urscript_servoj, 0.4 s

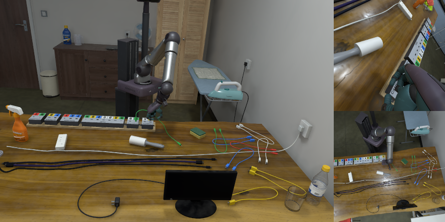R joints 2 43 -37 106 9 53 95, 368 -233 873, 10 32 -94, -75 -60 -28, 10, tips 17 29 107, 17 65 108, 6 44 74, -10 40 65, -21 39 59. Torso joints 686. Base. Camera 1215 -1425 1647, -49 76 -43, 82 57 7
servoj([0.0411, 0.7578, -0.6521, 1.8423, 0.1549, 0.9286, 1.6652])
rq_move(228)
set_thumb([0.017, 0.029, 0.107])
set_index([0.017, 0.065, 0.108])
set_middle([0.006, 0.044, 0.074])
set_ring([-0.010, 0.040, 0.065])
set_little([-0.021, 0.039, 0.059])
set_torso([0.686])
set_base([0.000, 0.000, 0.0000])

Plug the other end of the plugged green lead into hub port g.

servoj([-0.3783, 0.8885, -0.7962, 1.9265, 0.0399, 0.4509, 1.9554])
rq_move(229)
set_thumb([0.016, 0.029, 0.107])
set_ring([-0.010, 0.040, 0.066])
